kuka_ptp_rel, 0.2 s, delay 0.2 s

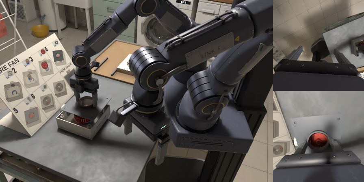R joints -43 68 -31 78 15 49 124, 512 26 99, -1 0 -100, -95 31 1, 75. L joints 13 -14 -18 113 -23 70 19, 250 424 321, 0 0 -100, 70 -71 0, 110. Torso joints 583. Base. Camera 249 834 805, 4 -79 -61, -100 -8 4

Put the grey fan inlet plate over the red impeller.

R: PTP_REL {A1 -0.09, A2 0.54, A3 0.07, A4 -0.75, A5 0.09, A6 0.27, A7 0.35}
R: GRIP(65.2)
